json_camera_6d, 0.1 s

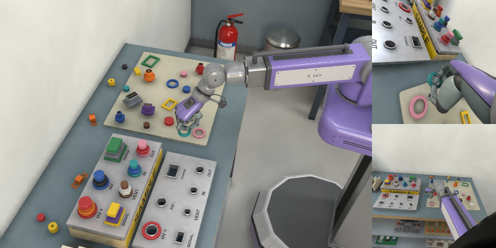R 11 20 1408, 6 66 75, -90 36 -24, 0, tips 18 39 104, 19 55 103, 7 34 78, -8 30 70, -17 31 63. Base. Camera 1086, 1 -69 -72
{"arm": {"position": [0.011, 0.020, 1.408], "rotation": [0.428, 0.663, -0.614, -0.902, 0.357, -0.243], "gripper": 0.000, "thumb": [0.018, 0.039, 0.104], "index": [0.019, 0.055, 0.103], "middle": [0.007, 0.034, 0.078], "ring": [-0.008, 0.030, 0.070], "little": [-0.017, 0.031, 0.063]}, "base": [0.000, 0.000, 0.000]}

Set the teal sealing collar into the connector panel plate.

{"arm": {"position": [0.018, 0.052, 1.365], "rotation": [0.432, 0.658, -0.616, -0.900, 0.360, -0.247], "gripper": 0.000, "thumb": [0.018, 0.041, 0.102], "index": [0.019, 0.054, 0.102], "middle": [0.006, 0.033, 0.078], "ring": [-0.008, 0.029, 0.070], "little": [-0.017, 0.031, 0.063]}, "base": [0.000, 0.000, 0.000]}
